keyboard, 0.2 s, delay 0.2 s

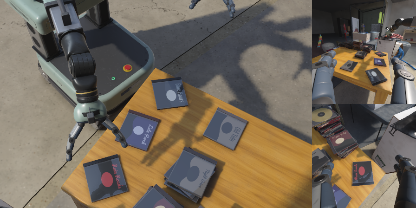R -145 885 416, 14 74 -66, -96 -7 -28, 126, tips 0 -81 142, 12 79 143, -12 79 143. L 228 831 956, -20 7 -98, -98 1 20, 126, tips 0 75 145, 12 -74 147, -12 -74 147. Camera 1114, 2 84 54, 100 -3 0

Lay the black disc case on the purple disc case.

R> f17 L> f18
